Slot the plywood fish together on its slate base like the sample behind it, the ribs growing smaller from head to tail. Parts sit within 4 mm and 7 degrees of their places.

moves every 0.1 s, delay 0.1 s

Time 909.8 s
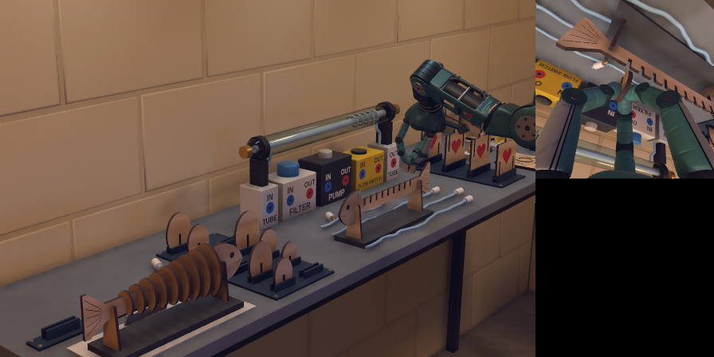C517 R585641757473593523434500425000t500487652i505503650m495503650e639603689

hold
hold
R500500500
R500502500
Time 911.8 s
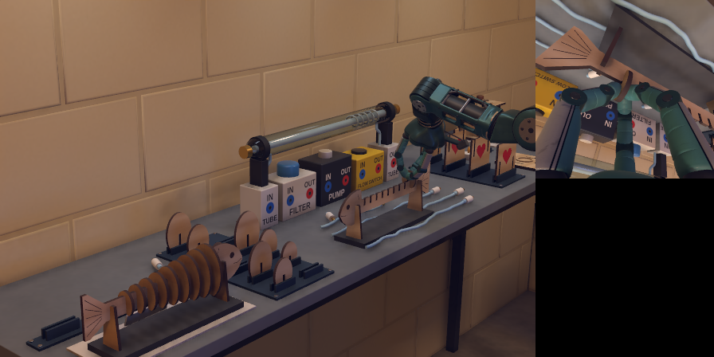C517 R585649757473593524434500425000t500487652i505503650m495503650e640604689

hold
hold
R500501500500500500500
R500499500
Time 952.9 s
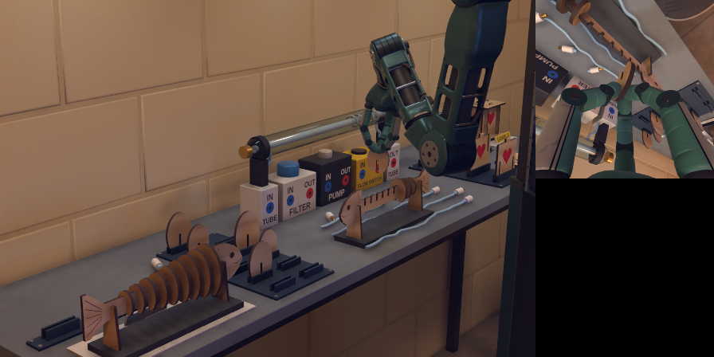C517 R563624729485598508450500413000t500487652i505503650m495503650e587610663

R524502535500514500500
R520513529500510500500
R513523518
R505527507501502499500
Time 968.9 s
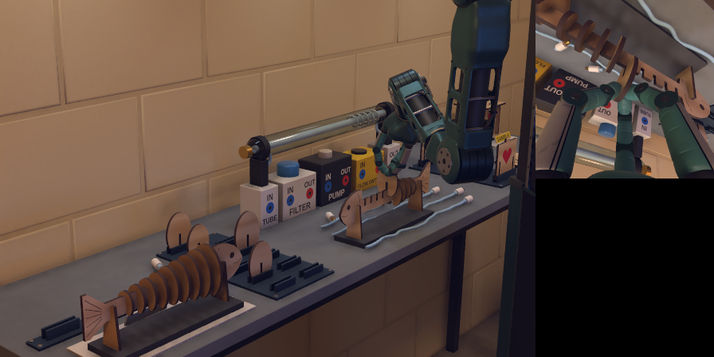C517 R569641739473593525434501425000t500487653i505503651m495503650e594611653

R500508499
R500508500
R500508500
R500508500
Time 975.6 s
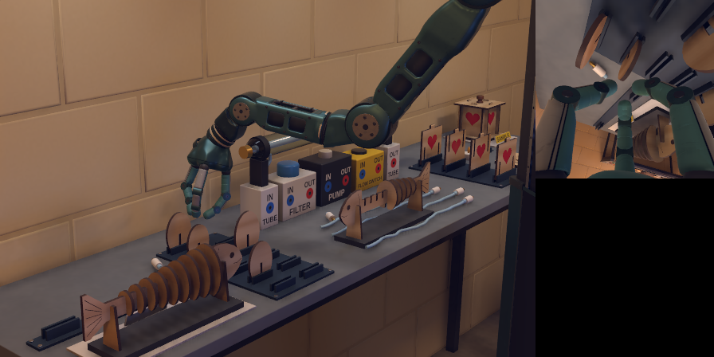C517 R463649688478594474575500434022t500480652i517510652m484509652e550596667

R500515501
R501515500t500502500i498499500m502499500
R501514500t500505500i496498500m503498500
R501512500
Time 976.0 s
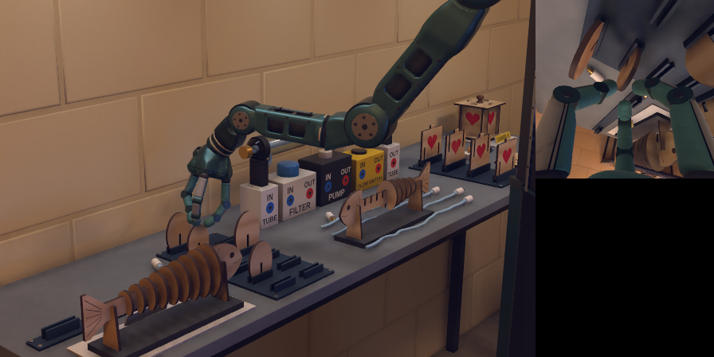C517 R463654689478594474575500434022t500481652i516509652m484509652e550596667

R500507500t500505500i496498500m504498500
Rt500505500i496498500m504498500
Rt500505500i496498500m504498500
Rt500499500i501500500m504498500
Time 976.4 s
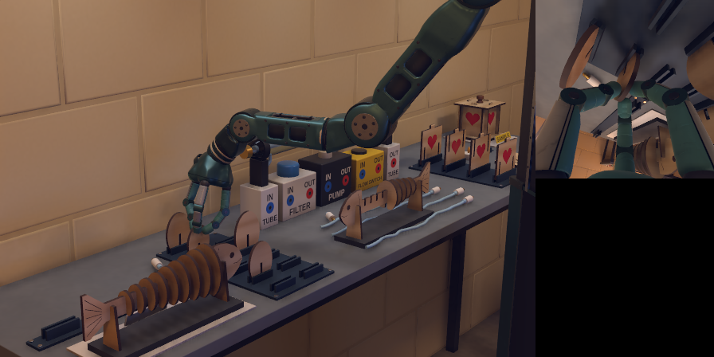C517 R463658689477594474575500434011t500487653i512507653m488507653e550596667

Ri501500500m505497500
Rt500499499
Rt500508497i492495496m507496496
Rt500522489i476486484m521488484
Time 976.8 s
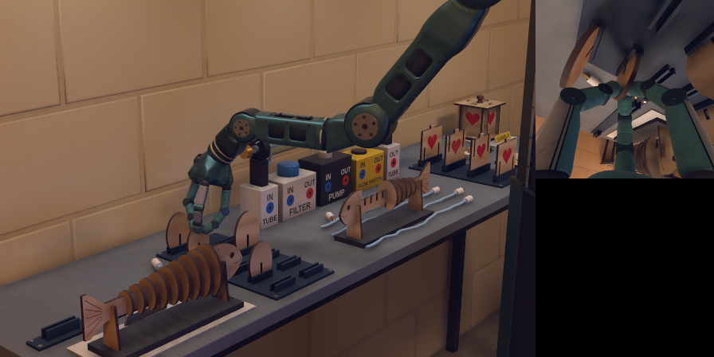C517 R463658689477594474575500434010t500485653i512507653m491505653e550596667

Rt500532479i466480469m533481468
Rt500534475i468481469m534480465
R500498500t500535475i469482471m533481468
R500489500t500534476i468482469m533481467
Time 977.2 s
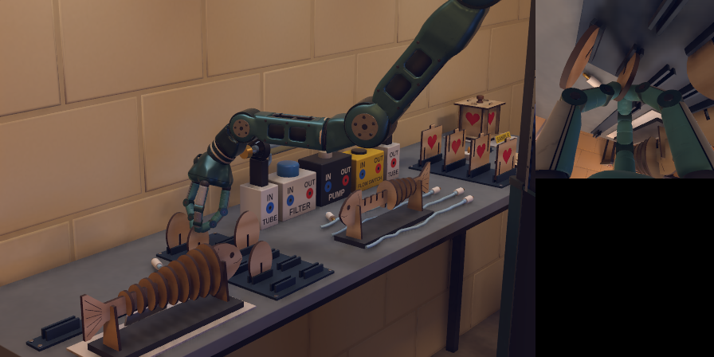C517 R463658689478594474575500434001t500487652i506503649m495503650e550596667

R500479500
R500470500
R500466500m533481466
R502463500500501500500
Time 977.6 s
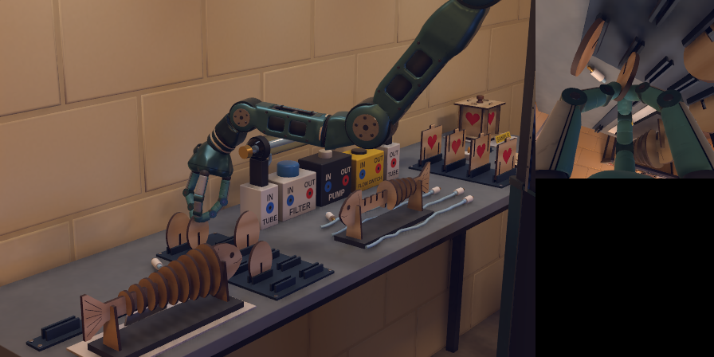C517 R463650689477594474575500433000t500487652i505503649m495503650e550596667

R506464501500503500500
R519468505500507500500
R533474509500511500500
R542483511499515500500
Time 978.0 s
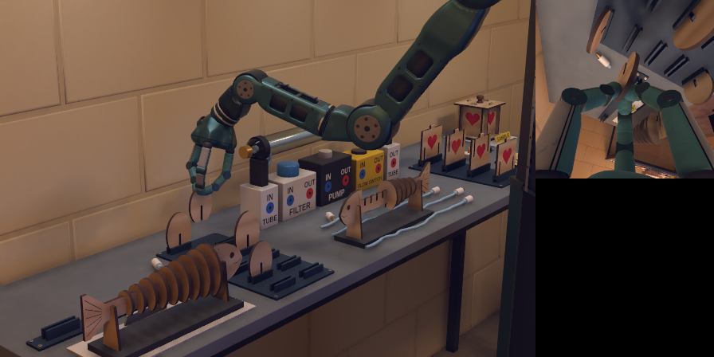C517 R468634690475594477570501428000t500487652i505503649m495503650e555599666

R546491513499518500500
R546495515500520500500
R545496515500520499500
R544496516500520499500
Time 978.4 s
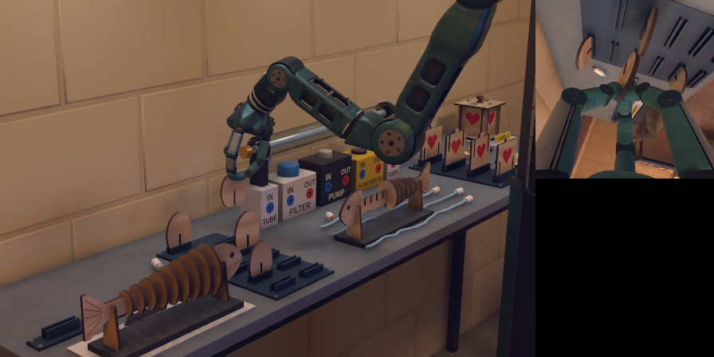C517 R484630695470594482552501415000t500487652i505503649m495503650e564604664

R543496518499520500500
R543496520500520500500
R543495520500520499500
R543495520500520499500
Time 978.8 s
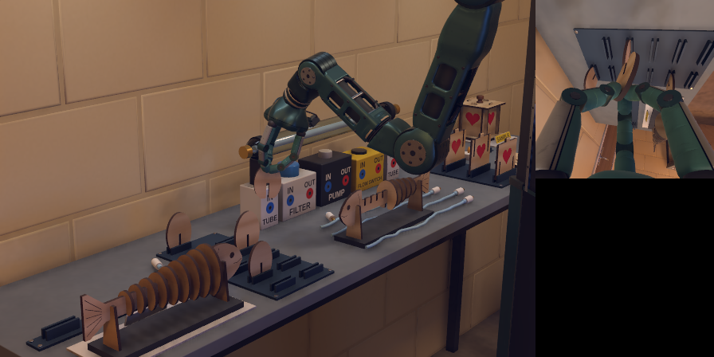C517 R505628703465593493522500402000t500487652i505503649m495503650e577608660

R542495521500519500500
R542496521500519500500
R541495521500520499500
R542495521500520499500
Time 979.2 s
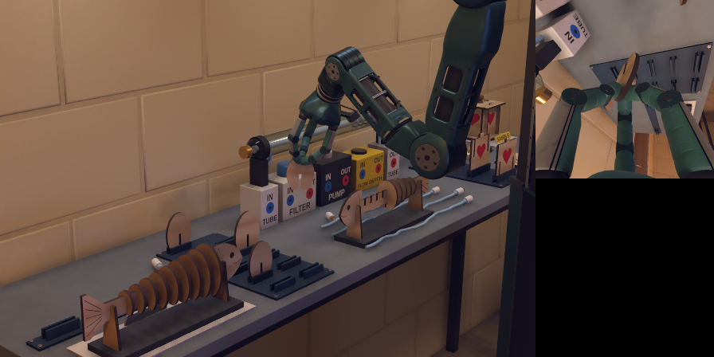C517 R520626711464593501497500400000t500487652i505503649m495503650e583610659

R541495521500520500500
R541495521500520500500
R541495521500520500500
R542495521500519499500
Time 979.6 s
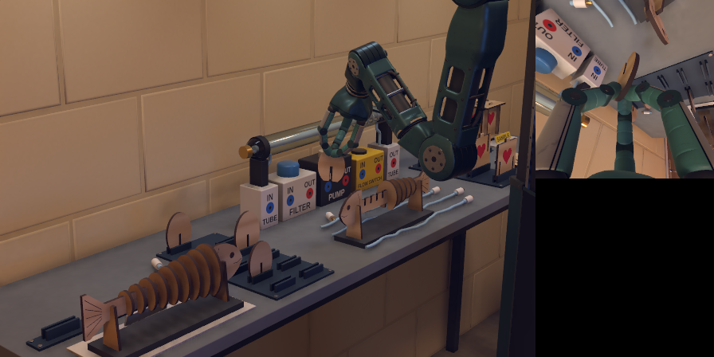C517 R537624720465593511469500405000t500487652i505503649m495503650e587610658

R541495521500519499500
R542497522501519499500
R541502522501517500500
R533514516500512500500
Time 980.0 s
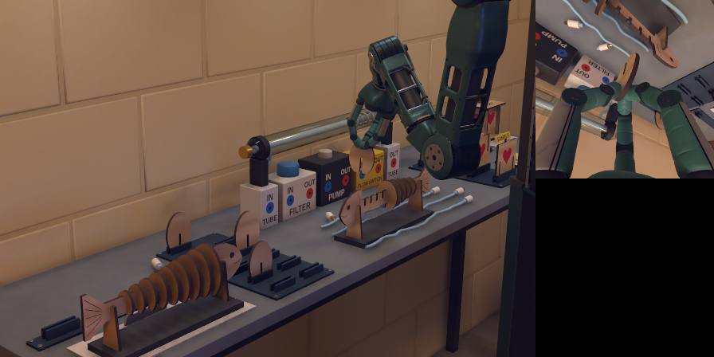C517 R557622730471593521441500419000t500487652i505503649m495503650e589610659

R521524510500507499500
R510527504500503499500
R503523501
R500514500
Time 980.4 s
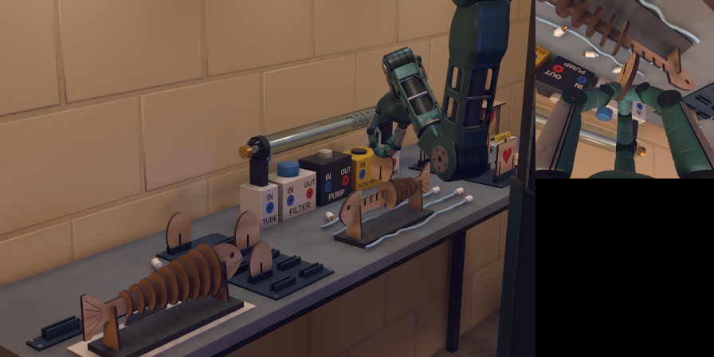C517 R565630734473593523434500425000t500487652i505503649m495503650e592611656

hold
hold
hold
R500501500
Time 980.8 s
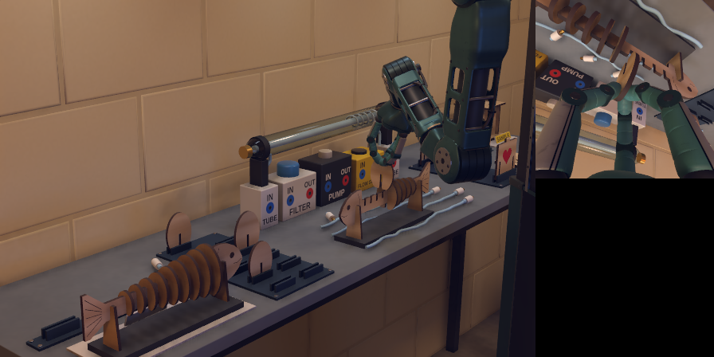C517 R565633734473593524434500425000t500487652i505503649m495503650e593611654

R500503500500500499500
R499505500499500499500
R499505500
R500505500
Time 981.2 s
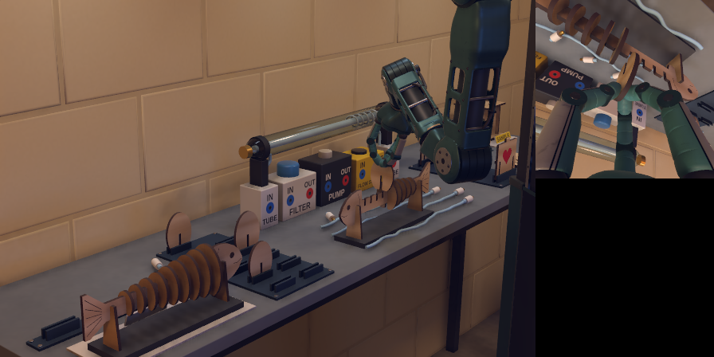C517 R565635734474594523434500425000t500487652i505503649m495503650e593611654

R501506500
R500506500
R500505500
R500505500
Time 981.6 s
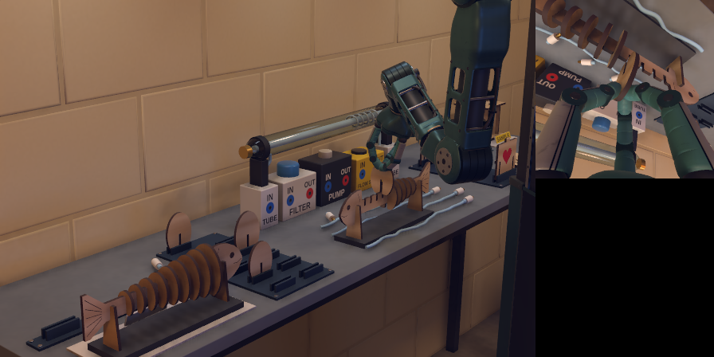C517 R565637734474594523434500425000t500487652i505503649m495503650e593611653

R500506500
R500507500
R500507500
R500506500
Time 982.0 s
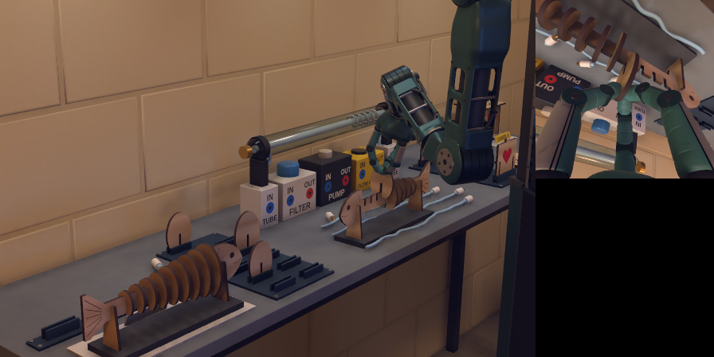C517 R565639734474594523434500425000t500487652i505503649m495503650e593611652

R500506500
R499506500
R499506500
R500506500
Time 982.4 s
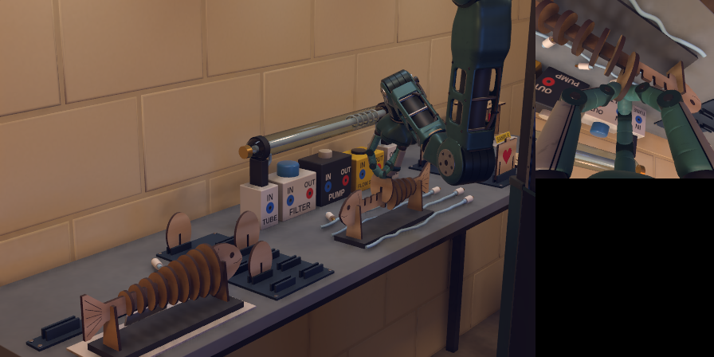C517 R565642734474594523434500425000t500487652i505503649m495503650e594611651

R500507500
R500507500
R499506500
R499506500
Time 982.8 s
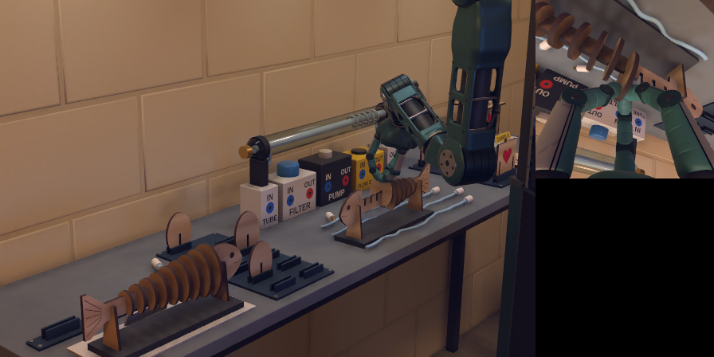C517 R565644734474594523434500425000t500487652i505503649m495503650e594611651

R500506501
R500505500
R500503500
hold
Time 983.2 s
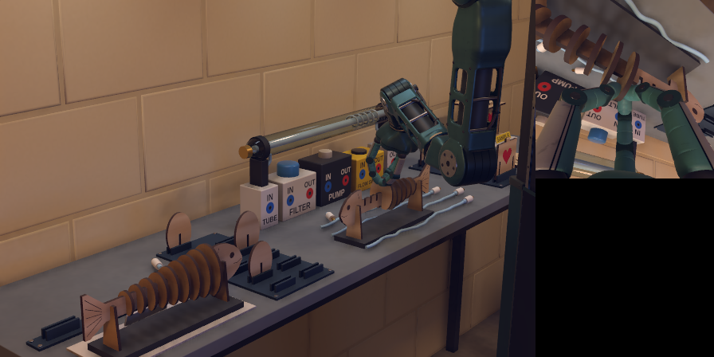C517 R565646734474594523434500425000t500487652i505503649m495503650e594611650

hold
hold
Rt500518490i482490487m519489486
R499499500t500499500i499500500m501500500
Ri501500500m499500500
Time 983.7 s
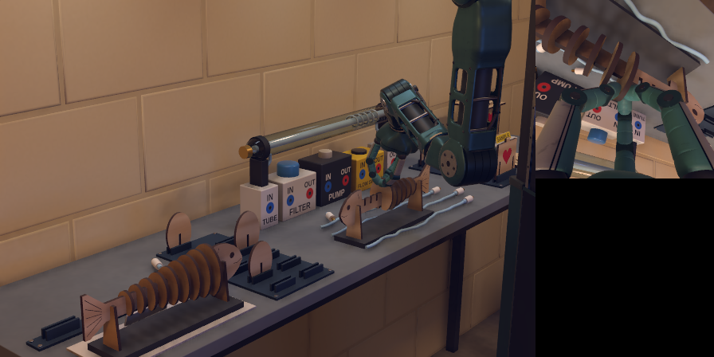C517 R565646734474594523434500425001t500487652i506503649m494503650e594611650

Rt500499500i501501500m499501500
R500499501t500499499i501501499m499501499
R500496500t500499499i502501499m498501499
R500491500t500499499
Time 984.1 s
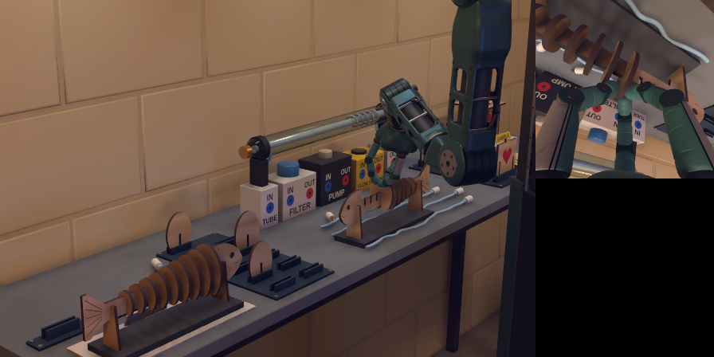C517 R565646734474594523434500425007t500483653i508504650m492505651e594611650

R500487500t500499500
R500487500
R500490499t500501500i502501501m497502501
R497495495t500501500i504502503m496502502
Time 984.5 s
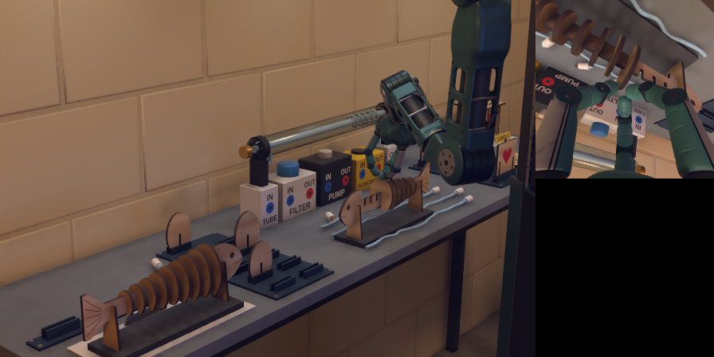C517 R565641734474594523434500425009t500482652i509505649m491505650e594611652

R494500492i505503503m496503502
R495505493
R498508496m498501501
R499510499
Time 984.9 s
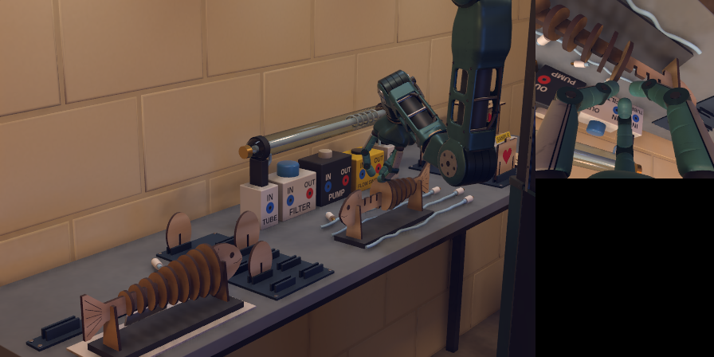C517 R563641732474594523434500425015t500484652i513508652m487508652e594611650

R500510499m499501500
R500509499t500499501
R500508499t500498501
hold
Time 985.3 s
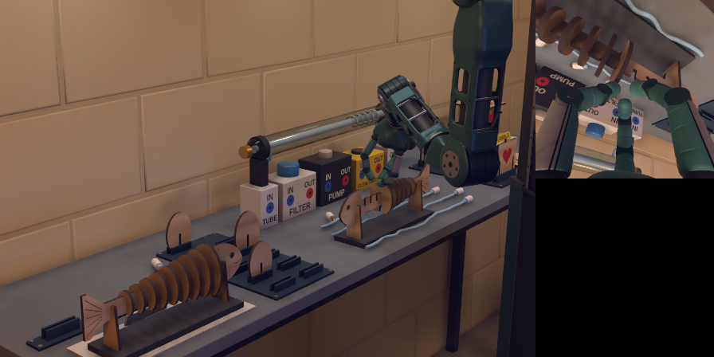C517 R564643732473593524434501425015t500485651i514508652m486508652e595611649

Rt500496502
Rt500495502
hold
R500505498t500492503i503502500m498501500
R499497498t500491503
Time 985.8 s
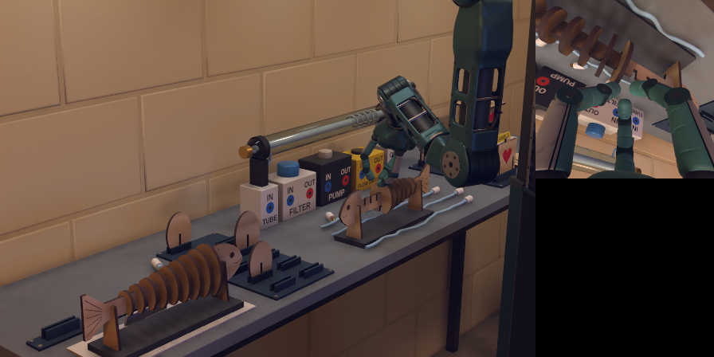C517 R563643732474593524434501425016t500485651i514508652m485508652e595611649

R496488495499499500500t500491503
R485486485500495500500t500495502
R475491473500489500500t500502499
R472498468499485500500t500504498
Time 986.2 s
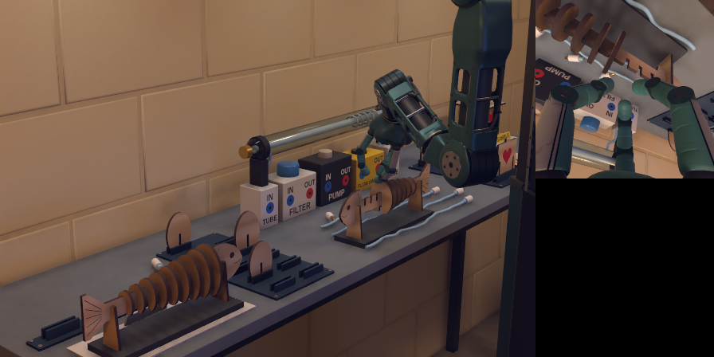C517 R559640728473594522438501422025t500476654i517510652m484509652e595611649

R474500470499482500500
R475501472499481500500
R475501474500481501500t500501500
R475502474500481501500
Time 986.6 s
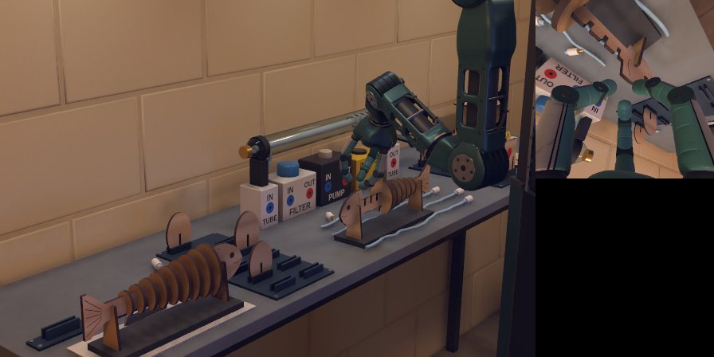C517 R547640713468594513463500407023t500480652i517510652m484509652e599611644

R476502474500481500500
R476501473499481500500
R475501473499481500500
R475501474500481501500
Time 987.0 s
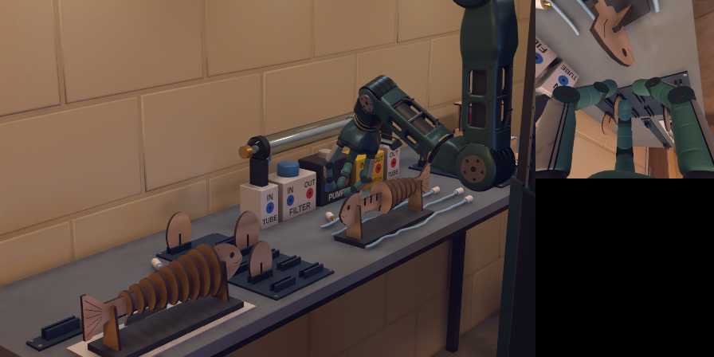C517 R538640704466594505486500401022t500481652i517510652m484509652e601611643

R475502474500481501500
R476502474500482500500
R476501474499482500500
R475501474499481500500
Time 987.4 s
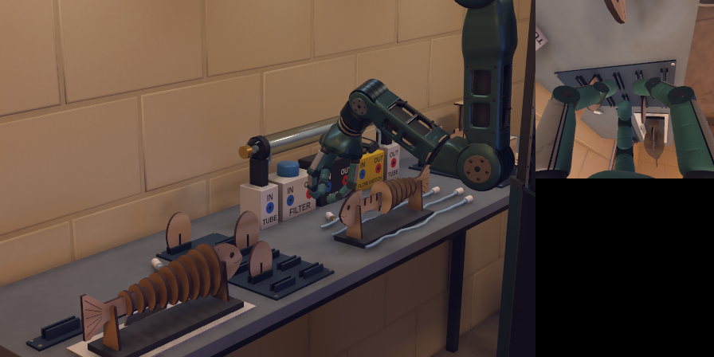C517 R528641693466594496512501401022t500481652i517510652m484509652e601611644

R475501474500481501500
R475501474500481501500
R476502474500481500500
R475501473499481500500
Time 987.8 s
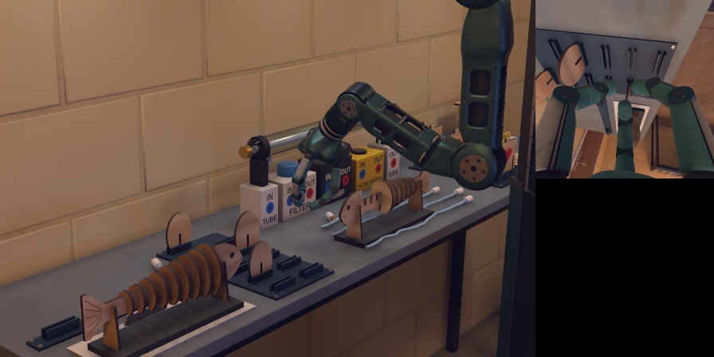C517 R517641681468594487539501408022t500481652i517510652m484509652e599611647

R475501473499482500500
R475501474500482500500
R474502473500482500500
R471502470500483501500
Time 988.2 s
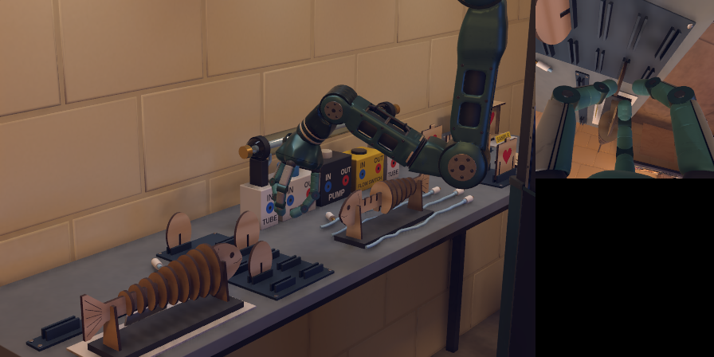C517 R507642670474594480562500421022t500481652i517510652m484509652e593611649

R470504468499485501500
R479511477499491500500
R490516488
R497512497
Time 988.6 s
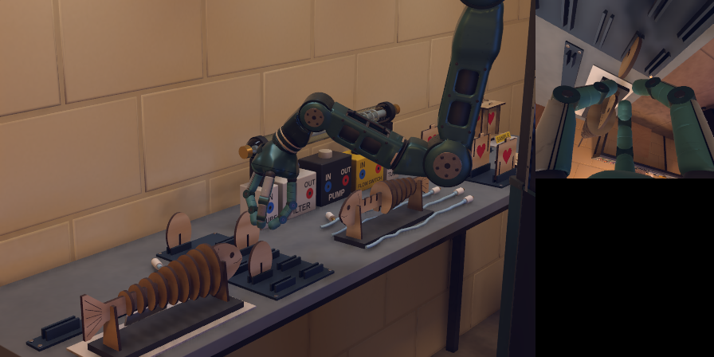C517 R497645659478594475575500433022t500481652i517510652m484509652e585611651

R500504500500500501500
hold
R501500500
R500501500
